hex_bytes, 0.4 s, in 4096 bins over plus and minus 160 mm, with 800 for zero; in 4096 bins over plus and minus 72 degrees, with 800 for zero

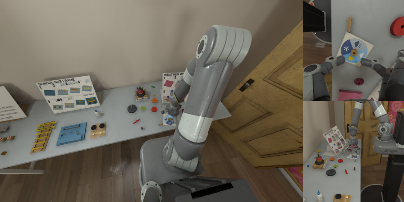R 166 794 399, 0 100 -1, -32 1 95, 41, tips 0 -35 163, 30 124 158, 0 29 159, -30 123 158. Base. Camera 1706, 0 81 58, 100 0 0

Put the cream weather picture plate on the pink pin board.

808800836800800800B328007D77818008507B18008A183C80084C7C1800800800
